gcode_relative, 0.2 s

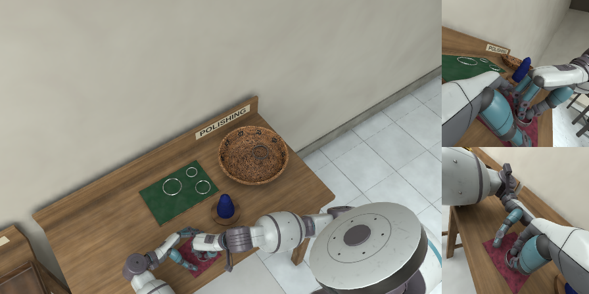R 545 136 25, 9 6 -99, 86 50 11, 4, tips 21 46 153, 30 71 154, 6 70 154. L 575 149 21, -58 -61 -54, -67 73 -10, 117, tips 24 7 152, 30 -130 154, 6 -129 155. Base. Camera -5 421 1619, 46 -34 -82, -63 -78 -4

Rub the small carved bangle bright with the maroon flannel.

T1 G91 G1 X-1.1 Y1.3 Z0.0 A0.0 B0.0 C0.0 S36.1
T1 M100 (thumb) 0.4 -1.1 0.1
T1 M100 (index) 0.0 0.8 1.0
T2 G91 G1 X0.0 Y0.0 Z0.0 A0.0 B0.0 C0.0 S115.2
T2 M100 (middle) 1.2 1.2 0.9
M100 (base) -0.2 0.3 0.0
